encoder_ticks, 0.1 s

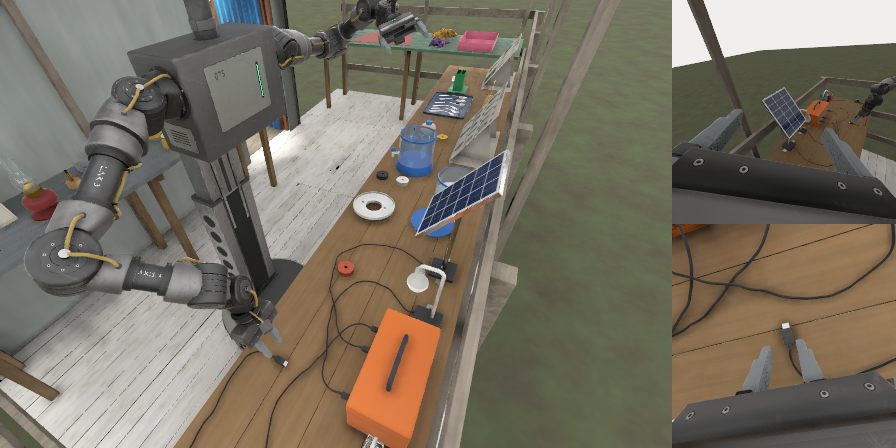R joints 53 62 -93 103 -37 -33 113, 457 -410 844, 34 1 -94, 3 -100 0, 34. L joints -23 75 58 117 -48 31 -113, 451 431 1370, 66 -73 -19, -74 -59 -32, 110. Torso joints 873. Camera 824 -646 1635, -39 62 -68, 87 50 -4
2650,2754,991,3221,1623,1669,3331,34,1790,2900,2708,3384,1498,2406,761,110,873

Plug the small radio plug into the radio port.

2644,2760,990,3221,1634,1672,3322,34,1790,2900,2708,3384,1499,2406,761,110,873
